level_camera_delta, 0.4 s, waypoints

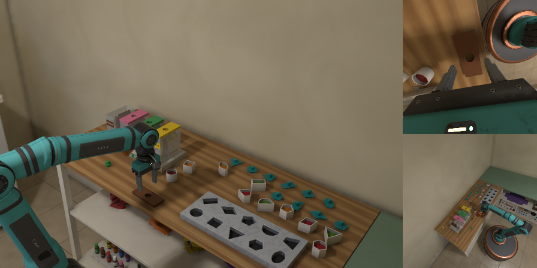R -197 1028 1381, 0 100 0, -68 0 -74, 65. Base. Camera 1103, 1 50 87, 100 -2 0

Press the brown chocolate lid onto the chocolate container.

R499555502500499500500 B500500500
